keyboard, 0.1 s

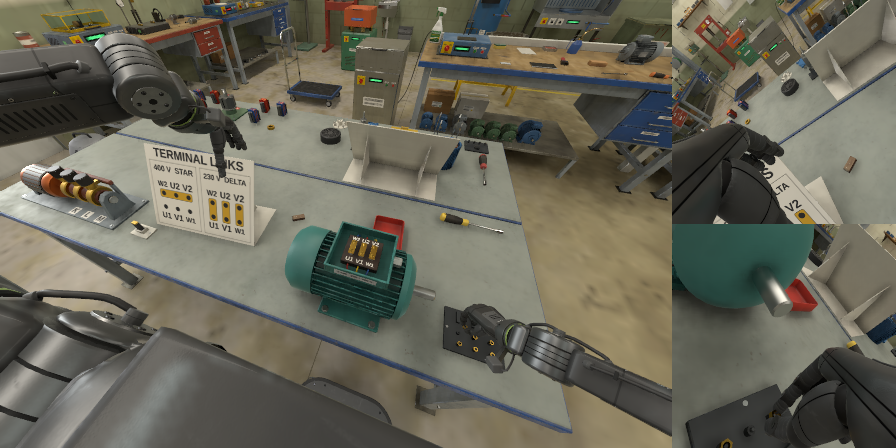R 336 612 169, 0 100 1, -20 -1 98, 0, tips 13 31 105, 13 49 106, 6 37 56, -8 34 50, -18 34 46. L -220 274 413, 0 100 0, -12 0 -99, 81, tips 13 10 103, 18 -89 104, 3 -90 105, -11 -90 102, -24 -88 86. Base. Camera 678, 0 77 64, 100 0 0

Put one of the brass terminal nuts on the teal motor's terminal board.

R> a5 r21 w3 q1
